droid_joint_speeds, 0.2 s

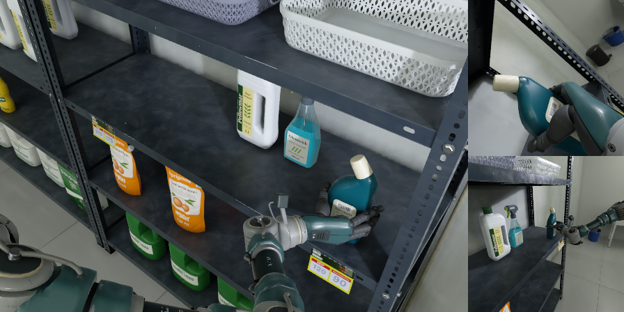R joints 60 52 -91 90 -25 -78 -156, 682 -339 106, 100 4 -1, 4 -100 -1, 96, tips 17 -14 122, 21 108 123, 4 98 126, -12 100 122, -28 102 104. Torso joints 684. Camera 14 -546 806, 58 47 -66, 63 -78 0

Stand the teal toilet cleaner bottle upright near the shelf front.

[0.00, 0.01, 0.00, 0.01, 0.00, 0.00, 0.00, 0.00, -0.007, -0.053, -0.033, 0.005, 0.050, -0.036, 0.000, 0.067, -0.032, 0.000, 0.062, -0.030, 0.002, 0.032, -0.025, 0.000]
